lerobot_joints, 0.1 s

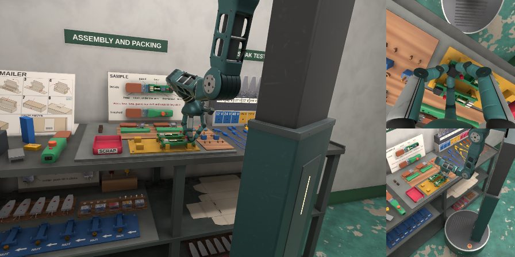R joints 12 -1 96 -43 -104 -83, 329 -133 68, -3 -5 -100, 44 89 -5, 20, tips 0 -14 153, 18 10 153, -18 10 153. Torso joints 814. Base. Camera -313 537 357, 67 -70 -27, -70 -71 8
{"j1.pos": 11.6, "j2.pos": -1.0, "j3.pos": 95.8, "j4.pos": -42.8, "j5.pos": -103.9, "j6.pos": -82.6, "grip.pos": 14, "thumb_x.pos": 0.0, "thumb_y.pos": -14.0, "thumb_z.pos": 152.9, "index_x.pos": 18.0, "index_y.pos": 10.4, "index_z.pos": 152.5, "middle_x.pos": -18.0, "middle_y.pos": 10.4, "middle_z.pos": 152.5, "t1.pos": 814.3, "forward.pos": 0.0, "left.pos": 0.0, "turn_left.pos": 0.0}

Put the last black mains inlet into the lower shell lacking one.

{"j1.pos": 11.6, "j2.pos": -0.9, "j3.pos": 94.9, "j4.pos": -42.6, "j5.pos": -103.2, "j6.pos": -81.9, "grip.pos": 4, "thumb_x.pos": 0.0, "thumb_y.pos": -10.7, "thumb_z.pos": 151.6, "index_x.pos": 7.7, "index_y.pos": 4.5, "index_z.pos": 147.8, "middle_x.pos": -8.7, "middle_y.pos": 5.0, "middle_z.pos": 148.3, "t1.pos": 814.3, "forward.pos": 0.0, "left.pos": 0.0, "turn_left.pos": 0.0}
